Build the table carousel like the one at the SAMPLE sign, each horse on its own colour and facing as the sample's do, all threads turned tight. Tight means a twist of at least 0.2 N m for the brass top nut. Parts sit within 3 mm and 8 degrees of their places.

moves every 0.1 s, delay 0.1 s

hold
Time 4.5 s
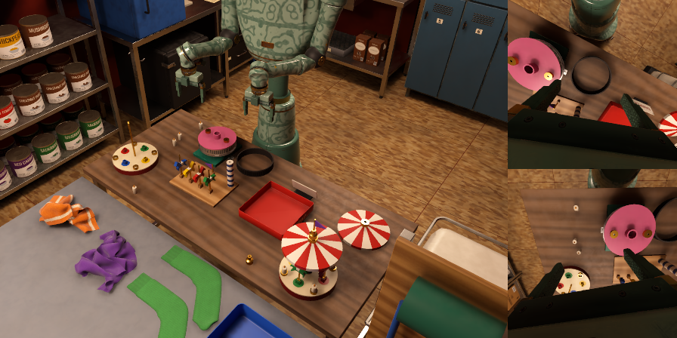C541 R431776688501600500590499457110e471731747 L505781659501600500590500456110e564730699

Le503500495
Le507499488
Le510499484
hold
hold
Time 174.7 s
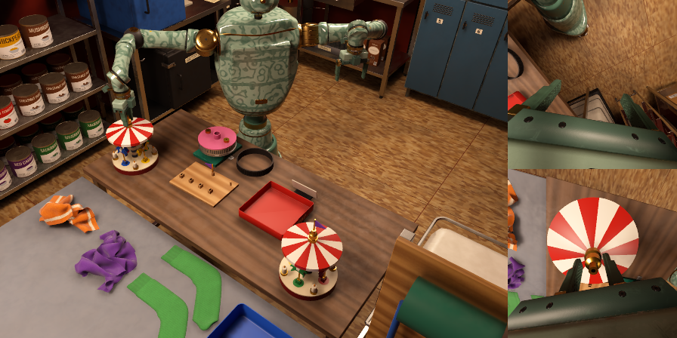C541 R367786653501600501510499600038e367722725 L605755697500600501598500519110e640724755

R500500500500440501500
R500500501500440501500
R500500501500440500500
R500499500499440500500
R500500500499440500500
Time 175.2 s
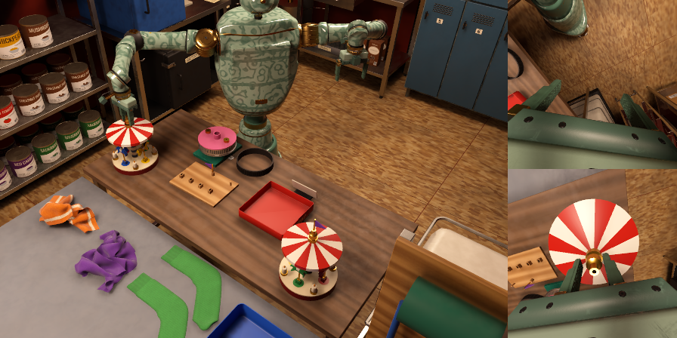C541 R367786653501600501416500555038e367725725 L605755697500600501598500519110e640724755

R499499500500445500500
R500500501500466500500
hold
hold
R500499500500500500462
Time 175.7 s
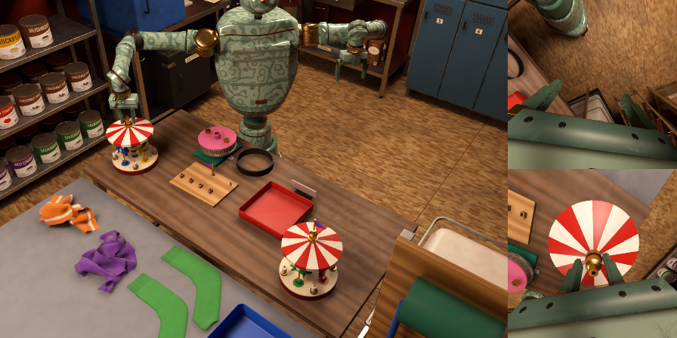C541 R367786653501600501400501495038e367725725 L605755697500600501598500519110e640724755

hold
hold
hold
hold
R501499500500514500500
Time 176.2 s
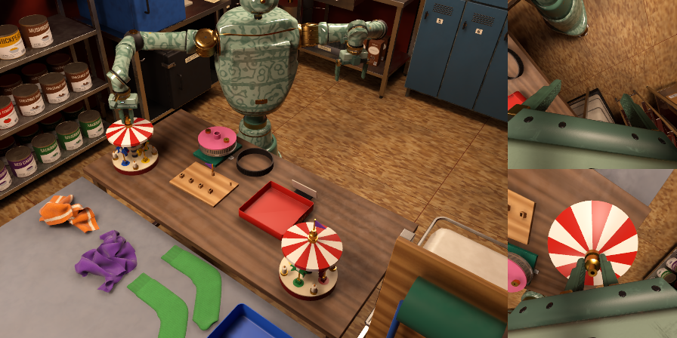C541 R367786653500600501400500495026e367725725 L605755697500600501598500519110e640724755

R501499500500536500500
R501499500500551500500
R501499500500555500500
R502499500500556500500
R502499500500557500500
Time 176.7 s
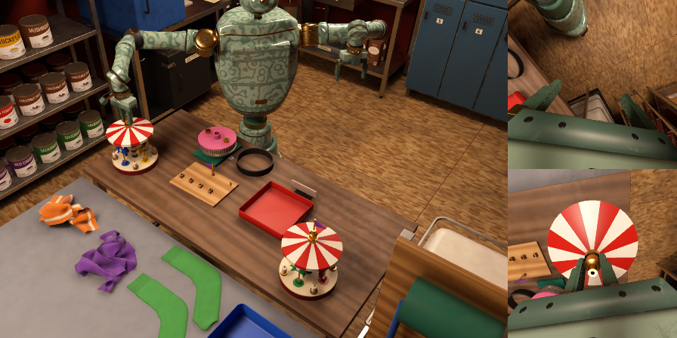C541 R366786653500600501428500570026e367723725 L604755697500600501598500519110e640724755

R501499499500548500500
R501499499500532500500
R502499499500522500500
R501499499500519499500
R501499499500519499500
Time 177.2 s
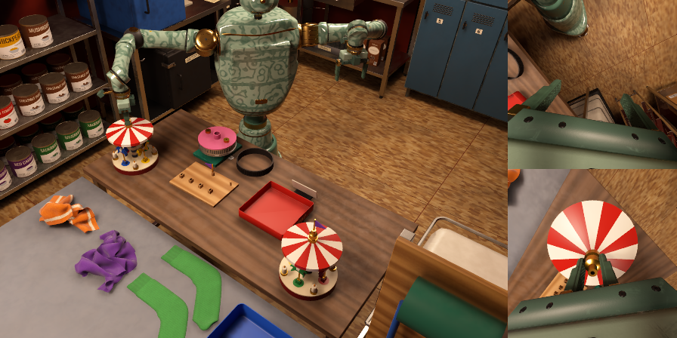C541 R366786653500600501476499597026e367722725 L604755697500600501598500519110e640724755

R501499499500520500500
R501499499499529500500
R501499499499542500500
R501499499500543500500
R501499499500532500500
